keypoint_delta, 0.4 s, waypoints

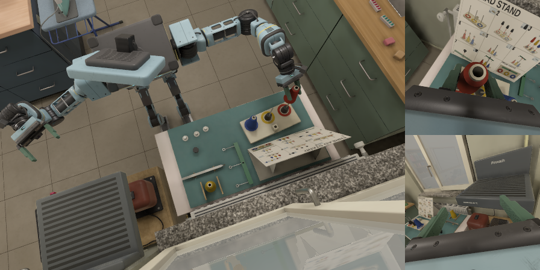R -681 818 217, 75 7 -66, -66 2 -75, 110. L 362 1010 502, 38 70 -60, -84 0 -54, 46. Base. Camera 2037, -7 95 29, 100 7 0

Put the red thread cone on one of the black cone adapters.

R501501500499500501499500501 L523522514511500505493500495 B500500500
